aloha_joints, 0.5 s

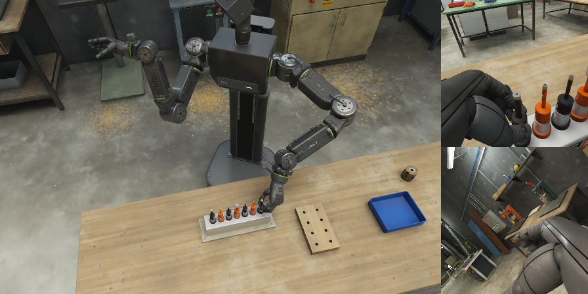R joints 59 1 19 131 -64 -78 74, 386 -487 519, 75 -66 1, -66 -75 5, 81, tips 13 -10 103, 18 89 104, 3 90 105, -11 90 102, -24 88 86. L joints 86 60 -101 100 44 -40 106, 617 256 122, 28 -49 -83, -86 -51 0, 11, tips 15 -27 104, 21 -49 105, 5 -51 105, -8 -36 47, -18 -35 43. Torso joints 734. Base. Camera 1183 329 1209, -57 -23 -79, -33 94 -4
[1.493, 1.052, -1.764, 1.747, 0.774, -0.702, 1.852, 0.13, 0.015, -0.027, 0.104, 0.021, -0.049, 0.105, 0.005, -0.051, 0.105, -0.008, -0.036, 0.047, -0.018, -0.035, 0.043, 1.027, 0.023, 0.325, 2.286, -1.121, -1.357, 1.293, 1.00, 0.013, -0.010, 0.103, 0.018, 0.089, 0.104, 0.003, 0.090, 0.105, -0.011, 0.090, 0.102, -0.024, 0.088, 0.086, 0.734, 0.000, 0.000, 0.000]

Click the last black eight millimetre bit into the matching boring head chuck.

[1.503, 1.056, -1.759, 1.758, 0.793, -0.719, 1.840, 0.16, 0.015, -0.025, 0.104, 0.021, -0.050, 0.105, 0.005, -0.052, 0.105, -0.009, -0.035, 0.047, -0.018, -0.035, 0.043, 1.030, 0.025, 0.325, 2.289, -1.119, -1.359, 1.288, 1.00, 0.013, -0.010, 0.103, 0.018, 0.089, 0.104, 0.003, 0.090, 0.105, -0.011, 0.090, 0.102, -0.024, 0.088, 0.086, 0.734, 0.000, 0.000, 0.000]
